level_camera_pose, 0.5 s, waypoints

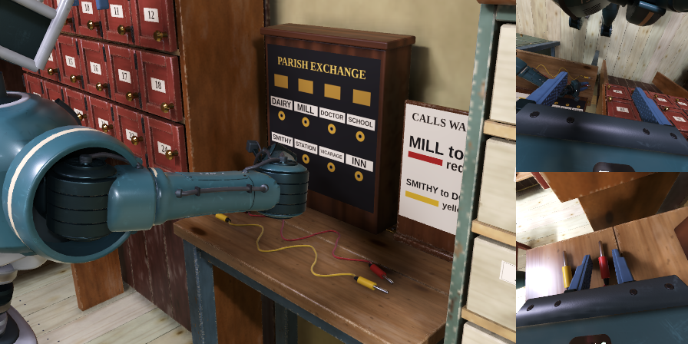R -63 579 1236, -45 72 52, 76 1 65, 34. L -318 86 1084, 0 100 0, -66 0 75, 110. Base. Camera 594, -1 37 93, 100 3 0
R484645559455572552576501565034 L421521521500600500434500575110 B500500500

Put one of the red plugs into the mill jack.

R486645557455573552577501564034
